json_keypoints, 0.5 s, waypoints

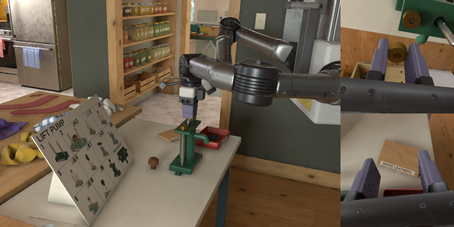R 494 -213 213, 75 -26 -62, -32 -95 0, 57. L 513 135 232, 0 0 -100, -33 -95 0, 27. Base. Camera 534 1226 617, 4 -94 -33, -100 -5 3
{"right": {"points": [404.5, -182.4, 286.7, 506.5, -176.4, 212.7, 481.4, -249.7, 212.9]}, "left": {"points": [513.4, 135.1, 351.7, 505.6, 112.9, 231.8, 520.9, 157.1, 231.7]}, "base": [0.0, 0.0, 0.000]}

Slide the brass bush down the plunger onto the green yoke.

{"right": {"points": [404.1, -182.4, 286.7, 506.1, -176.3, 212.8, 481.1, -249.6, 212.9]}, "left": {"points": [516.3, 61.0, 378.2, 513.2, 51.1, 258.2, 519.9, 70.3, 258.2]}, "base": [-0.1, 0.1, 0.000]}
